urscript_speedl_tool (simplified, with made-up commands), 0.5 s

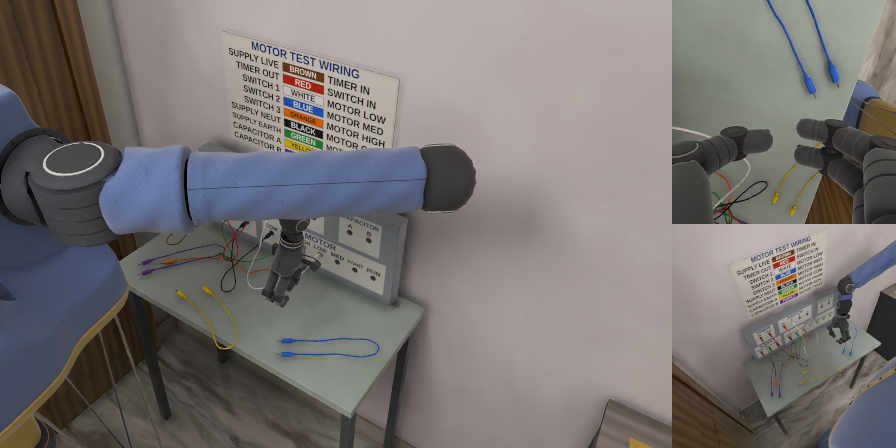R -104 1051 1060, -11 99 2, -45 -3 -89, 22, tips 0 -23 159, 15 21 160, -15 22 160. Camera 1178, 2 61 79, 100 -3 0

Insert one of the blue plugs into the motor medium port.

speedl(in_tool([0.102, 0.070, 0.144, -0.12, 0.04, -0.95]), a=5)
rq_move(218)
set_thumb([0.000, 0.000, 0.000])
set_index([0.000, 0.000, 0.000])
set_middle([0.000, 0.000, 0.000])
